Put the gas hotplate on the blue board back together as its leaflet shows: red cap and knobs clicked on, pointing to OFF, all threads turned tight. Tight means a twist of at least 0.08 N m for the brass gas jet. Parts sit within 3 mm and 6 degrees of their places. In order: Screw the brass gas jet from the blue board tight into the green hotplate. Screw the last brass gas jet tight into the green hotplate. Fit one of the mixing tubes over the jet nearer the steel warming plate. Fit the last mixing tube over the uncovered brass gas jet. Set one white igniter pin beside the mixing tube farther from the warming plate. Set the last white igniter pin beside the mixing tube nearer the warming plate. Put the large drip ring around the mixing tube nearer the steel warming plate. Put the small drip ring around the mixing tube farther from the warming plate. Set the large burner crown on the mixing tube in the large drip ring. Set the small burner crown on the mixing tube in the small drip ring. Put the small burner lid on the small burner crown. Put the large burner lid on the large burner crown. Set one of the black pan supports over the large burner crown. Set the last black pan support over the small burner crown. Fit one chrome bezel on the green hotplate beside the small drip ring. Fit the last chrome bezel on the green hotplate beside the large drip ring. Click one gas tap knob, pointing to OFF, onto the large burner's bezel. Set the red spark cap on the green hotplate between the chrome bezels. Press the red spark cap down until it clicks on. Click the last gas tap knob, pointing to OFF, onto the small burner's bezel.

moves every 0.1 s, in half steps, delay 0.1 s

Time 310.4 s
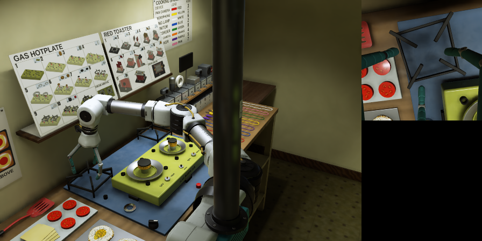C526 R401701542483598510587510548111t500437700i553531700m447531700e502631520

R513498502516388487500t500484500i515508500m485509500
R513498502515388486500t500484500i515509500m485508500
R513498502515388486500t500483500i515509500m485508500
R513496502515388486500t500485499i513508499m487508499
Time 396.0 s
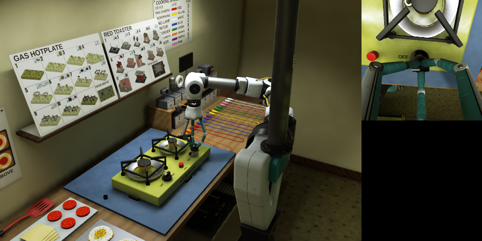C526 R512697585500600500585500552009t500490698i506501698m485507700e600635597

hold
R501498496
hold
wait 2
R500502500498502496500
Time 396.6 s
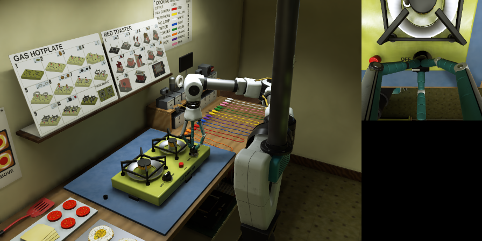C526 R512698585500600500588500548009t500490698i506501698m485507700e599636597

R498506503495504494500
R497510505494504491500
R497508505495504494500
R499504502496502495500
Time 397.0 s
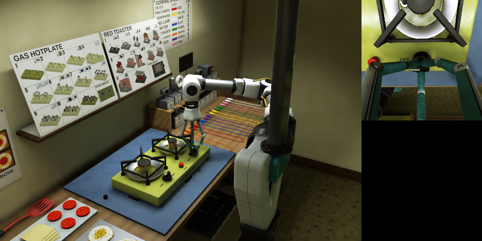C526 R512700585504600497588498547009t500490698i506501698m485507700e597636598

hold
R501504498
R499508497
R499512497
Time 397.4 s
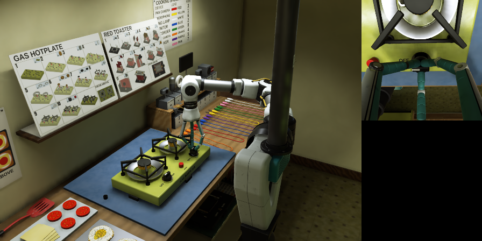C526 R512701586505600496589498546009t500490698i506501698m485507700e596637598

R501512496
R501510496
hold
hold
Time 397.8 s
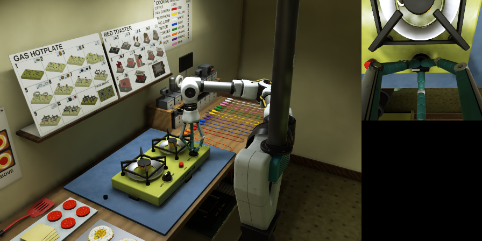C526 R512702586505600496589498546008t500490698i506501698m485507700e596637598

hold
R501510498
R501520498
R501528498e506502499
R501534498
R501536498
